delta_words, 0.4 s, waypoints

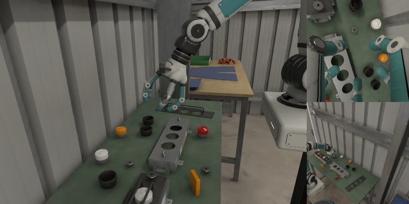R 5 250 664, -47 88 -4, -11 -2 99, 74, tips 0 -45 146, 43 -14 147, 26 36 146, -27 36 146, -43 -14 147. Base. Camera 490, -2 35 94, 100 4 0

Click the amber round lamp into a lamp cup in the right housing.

R left 88 down 81 away 112 tipaway 3 cw 6 tipleft 2 open 1t500501500i500500499m500500500r500500500l500500499 B500500500
